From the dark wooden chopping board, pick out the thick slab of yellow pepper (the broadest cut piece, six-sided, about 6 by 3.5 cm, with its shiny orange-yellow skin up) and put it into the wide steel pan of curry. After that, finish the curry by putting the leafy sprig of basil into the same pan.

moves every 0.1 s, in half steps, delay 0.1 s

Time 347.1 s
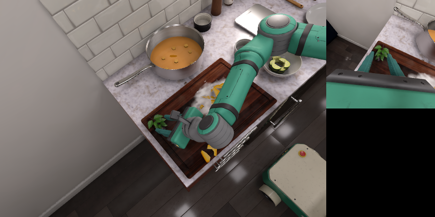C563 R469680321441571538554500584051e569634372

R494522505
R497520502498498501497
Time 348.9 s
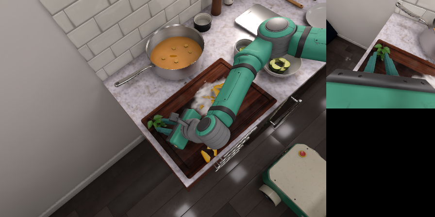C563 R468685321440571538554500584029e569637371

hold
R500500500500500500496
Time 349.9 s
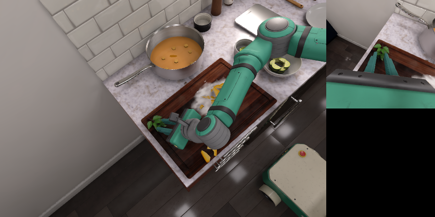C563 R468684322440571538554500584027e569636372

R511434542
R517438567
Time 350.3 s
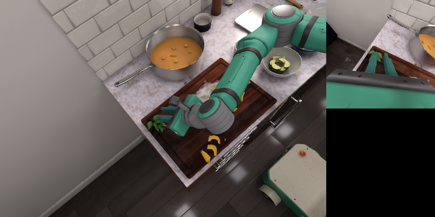C563 R470671331440570538554500584024e574629379

R519466588500500500497
R513482555
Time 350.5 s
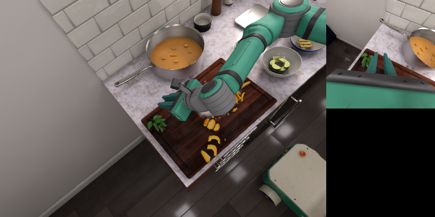C563 R472667341440571538554500584021e579627385

R505494516500500500497
hold
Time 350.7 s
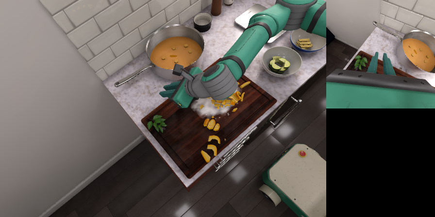C563 R474664348440571537553500585018e584626390

R500500500500500500539
R498504491
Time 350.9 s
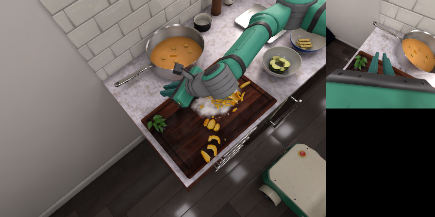C563 R474664347440571537553500585015e584626390

R496508478500502500500
R493514460500506500500
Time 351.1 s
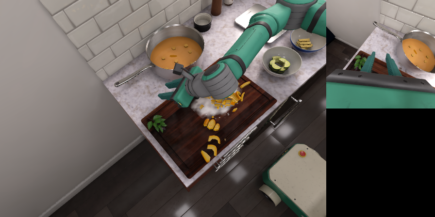C563 R474665346440571537553500585054e582626388

R489520446500508500500
R486528428500508500500
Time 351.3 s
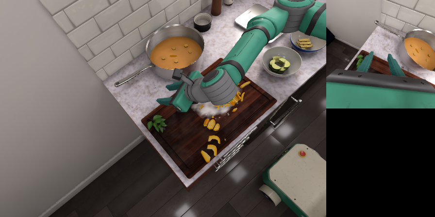C563 R473666343441571538555501584054e581627386

R485534419502510499500e442486436
R485538426503510500500e446480438
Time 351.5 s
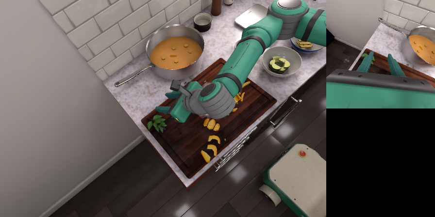C563 R472669335442571540558501582054e575628381

R487536440501506502500e459486448
R493534460500504500500e475488466
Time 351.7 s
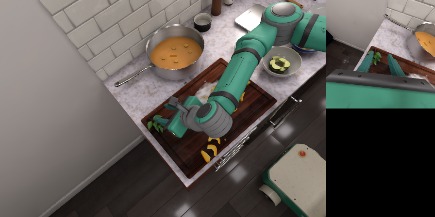C563 R470673327444571543561500579054e569626373

R496524478e486488481
R498516491e495494494
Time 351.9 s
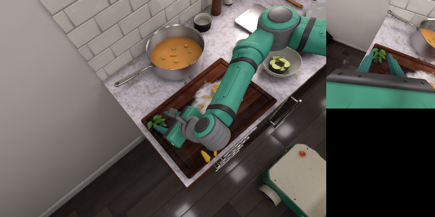C563 R469678322445570545562500578054e565624368

R500506497
hold
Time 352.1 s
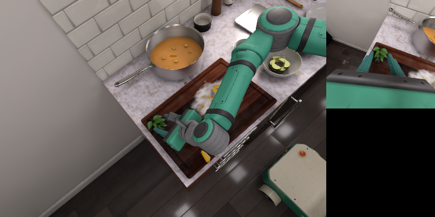C563 R469679321445570545562500578054e565624368

hold
R497508502500500500497
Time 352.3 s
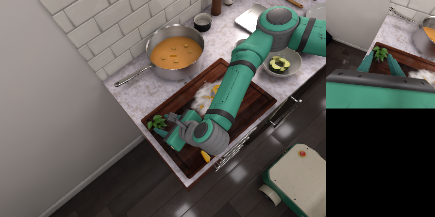C563 R469679321445570544562500578054e565624368

R495516506500500500496
R495522506
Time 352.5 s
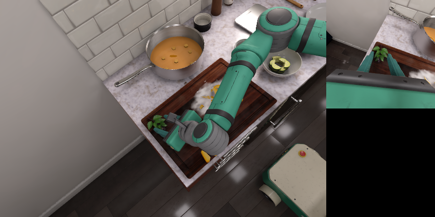C563 R468680321445570544562500578050e565624368

R496524505500500500497
R495522504
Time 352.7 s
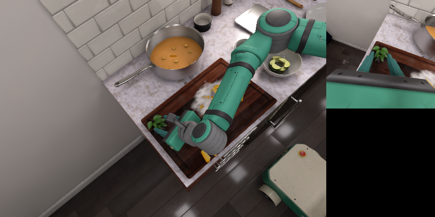C563 R468683322445571544562500578047e565625368

R497518502
hold
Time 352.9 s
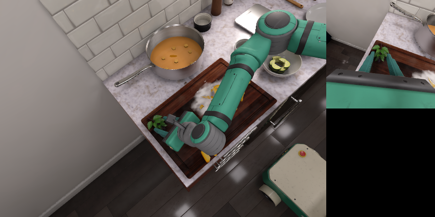C563 R467686322445570544562499578047e565627368

R500502500
R500500500
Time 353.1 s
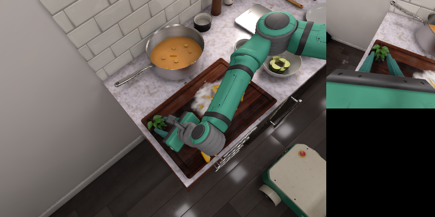C563 R467686322445570544562500578047e565628368

R500500500498500501497
R500500500498500501496
hold
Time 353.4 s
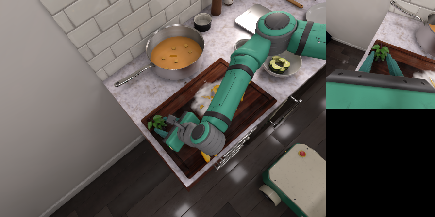C563 R467686322444570544562500578043e565628368

R500500500500500500497
hold
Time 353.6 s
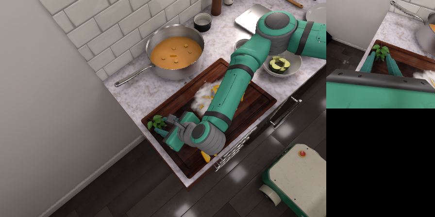C563 R467686322444570544562500578040e565628368

R500500500500500500497
hold
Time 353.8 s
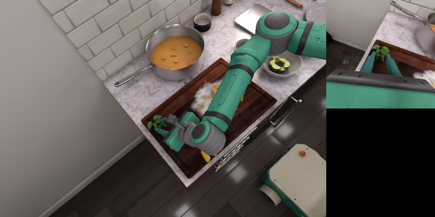C563 R467686322444570544562500578040e565628368

R500500500499500498497
hold
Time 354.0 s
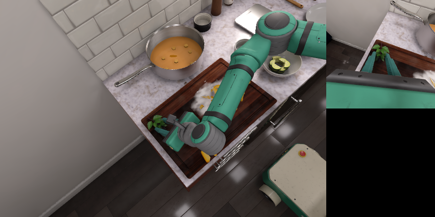C563 R467686322444571544562500578034e565628368

R500498500500500500497
hold
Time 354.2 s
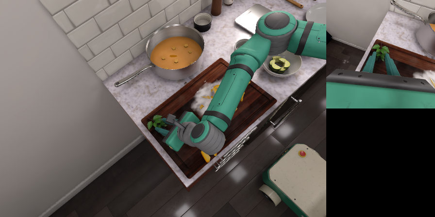C563 R467686322445571544562500578031e565628368

R500500500500500500497
hold
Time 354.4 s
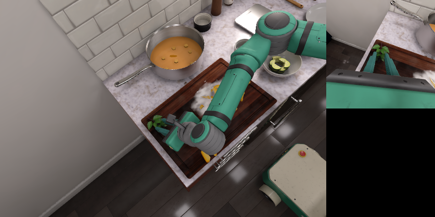C563 R467686322445571544562500578029e565628368

hold
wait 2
R501484502
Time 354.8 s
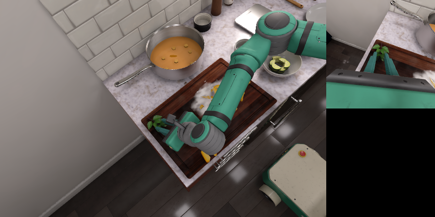C563 R467686322445571544562500578029e565628368

R503466508
R506444525
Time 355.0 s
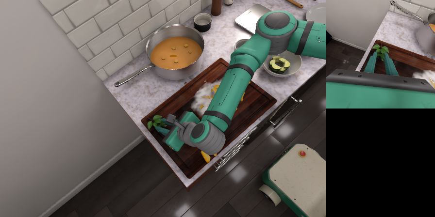C563 R468685322445571544562500578029e565627368

R512434546
R519438566
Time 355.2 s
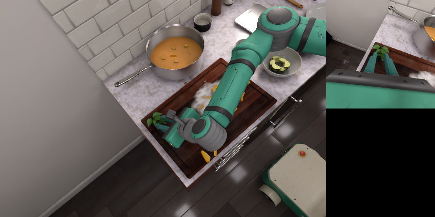C563 R468679324445571544562500578029e566624370

R524448582
R527456592
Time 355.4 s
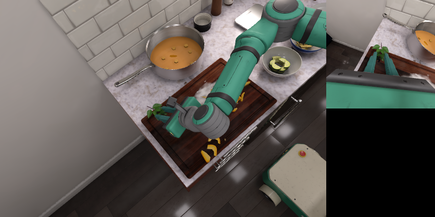C563 R470672331445571544562500578029e570620376

R527462597
R527470597
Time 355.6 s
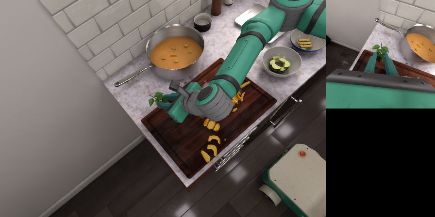C563 R473667341444571544562500578029e576617383

R527474597
R527480600500500497500
